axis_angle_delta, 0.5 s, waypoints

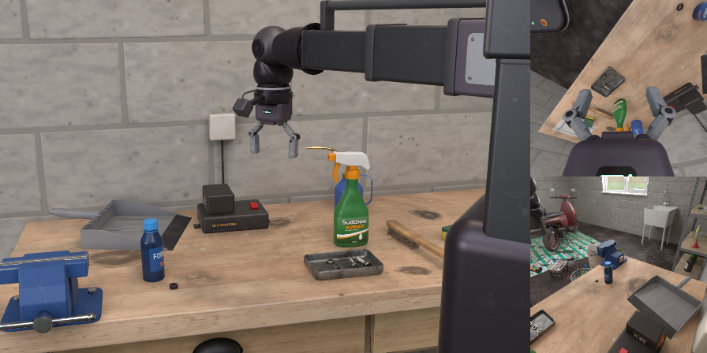R 254 689 277, 0 0 -100, 0 100 0, 70. Camera -684 105 524, 81 52 -25, 54 -84 -1

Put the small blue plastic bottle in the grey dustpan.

position: -0.5 1.8 0.0; rotation: 0.49 0.09 -0.87 6.5
